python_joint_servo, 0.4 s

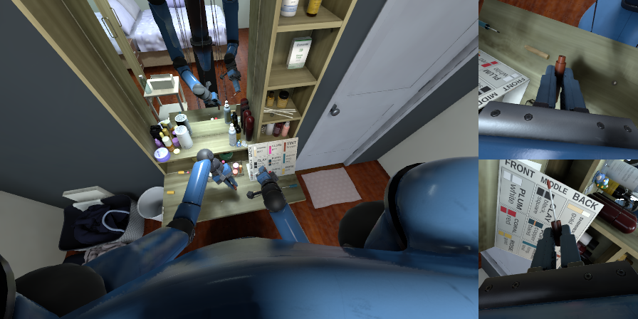R joints -15 -29 129 -25 -48 81, 438 -194 210, 83 -11 -54, 50 56 66, 13. L joints -19 17 77 37 -103 36, 430 -46 115, -37 -49 -79, -28 87 -42, 13. Torso joints 731. Base. Camera 98 -13 893, 52 -10 -85, -19 -98 0
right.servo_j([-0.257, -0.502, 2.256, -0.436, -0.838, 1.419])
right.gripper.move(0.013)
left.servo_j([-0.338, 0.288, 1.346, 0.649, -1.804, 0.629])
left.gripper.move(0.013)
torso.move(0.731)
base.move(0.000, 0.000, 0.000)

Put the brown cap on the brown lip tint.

right.gripper.move(0.000)
left.servo_j([-0.350, 0.364, 1.217, 0.750, -1.789, 1.146])
left.gripper.move(0.000)
